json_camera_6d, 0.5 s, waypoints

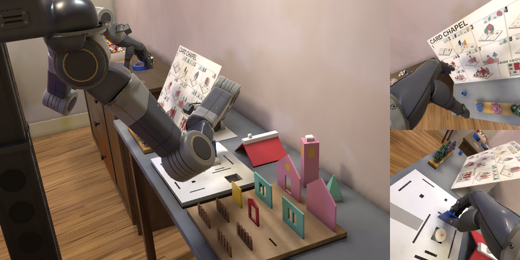R 41 44 1393, 8 90 42, -38 -36 85, 2, tips 15 37 125, 24 54 126, 7 54 126, -10 43 56, -22 42 51. L -208 -221 1641, 9 92 39, -69 33 -64, 96, tips 15 12 123, 21 -106 124, 4 -106 125, -13 -107 122, -28 -104 102. Base. Camera 635, -9 -92 -39
{"right": {"position": [0.041, 0.044, 1.393], "rotation": [-0.920, 0.226, -0.319, -0.383, -0.364, 0.849], "gripper": 0.002, "thumb": [0.015, 0.037, 0.125], "index": [0.024, 0.054, 0.126], "middle": [0.007, 0.054, 0.126], "ring": [-0.010, 0.043, 0.056], "little": [-0.022, 0.042, 0.051]}, "left": {"position": [-0.208, -0.221, 1.641], "rotation": [0.715, 0.212, -0.667, -0.694, 0.335, -0.638], "gripper": 0.096, "thumb": [0.015, 0.012, 0.123], "index": [0.021, -0.106, 0.124], "middle": [0.004, -0.106, 0.125], "ring": [-0.013, -0.107, 0.122], "little": [-0.028, -0.104, 0.102]}, "base": [0.000, 0.000, 0.000]}

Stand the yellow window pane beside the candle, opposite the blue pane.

{"right": {"position": [0.041, 0.043, 1.392], "rotation": [-0.921, 0.225, -0.318, -0.383, -0.365, 0.849], "gripper": 0.015, "thumb": [0.015, 0.032, 0.125], "index": [0.024, 0.062, 0.126], "middle": [0.007, 0.062, 0.126], "ring": [-0.010, 0.042, 0.060], "little": [-0.022, 0.040, 0.055]}, "left": {"position": [-0.208, -0.221, 1.641], "rotation": [0.715, 0.212, -0.666, -0.694, 0.335, -0.638], "gripper": 0.096, "thumb": [0.015, 0.012, 0.123], "index": [0.021, -0.106, 0.124], "middle": [0.004, -0.106, 0.125], "ring": [-0.013, -0.107, 0.122], "little": [-0.028, -0.104, 0.102]}, "base": [0.000, 0.000, 0.000]}
